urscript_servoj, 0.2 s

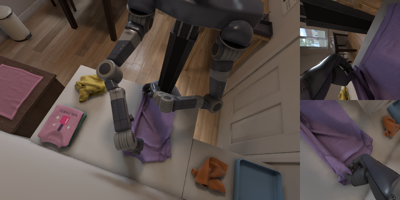R joints 1 76 -77 37 80 -83 -74, 591 -47 836, 14 -44 -89, -28 84 -46, 2, tips 17 40 123, 21 58 125, 4 57 124, -12 53 122, -27 55 109. L joints 25 33 -74 97 83 -89 -126, 275 -81 834, 8 -64 -76, 99 12 0, 1, tips 16 -41 123, 21 -57 125, 4 -58 125, -12 -53 121, -28 -55 109. Torso joints 547. Base. Camera 657 34 1615, -41 -9 -91, -37 92 7
servoj([0.0143, 1.3189, -1.3474, 0.6390, 1.3994, -1.4537, -1.2958]) # right
rq_move(248) # right
set_thumb([0.017, 0.040, 0.123]) # right
set_index([0.021, 0.058, 0.125]) # right
set_middle([0.004, 0.057, 0.124]) # right
set_ring([-0.012, 0.053, 0.122]) # right
set_little([-0.027, 0.055, 0.109]) # right
servoj([0.4373, 0.5786, -1.2975, 1.6902, 1.4525, -1.5514, -2.1950]) # left
rq_move(252) # left
set_thumb([0.016, -0.041, 0.123]) # left
set_index([0.021, -0.057, 0.125]) # left
set_middle([0.004, -0.058, 0.125]) # left
set_ring([-0.012, -0.053, 0.121]) # left
set_little([-0.028, -0.055, 0.109]) # left
set_torso([0.547])
set_base([0.000, 0.000, 0.0000])

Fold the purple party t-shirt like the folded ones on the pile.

servoj([-0.0169, 1.3115, -1.3590, 0.6182, 1.3820, -1.4420, -1.3159]) # right
rq_move(255) # right
set_thumb([0.016, 0.046, 0.121]) # right
set_index([0.021, 0.052, 0.123]) # right
set_middle([0.004, 0.055, 0.124]) # right
servoj([0.5204, 0.5229, -1.3282, 1.6856, 1.4453, -1.5671, -2.2921]) # left
rq_move(254) # left
set_thumb([0.016, -0.047, 0.121]) # left
set_index([0.021, -0.052, 0.123]) # left
set_middle([0.004, -0.056, 0.124]) # left
set_ring([-0.012, -0.054, 0.121]) # left
set_base([0.000, 0.000, 0.0005])
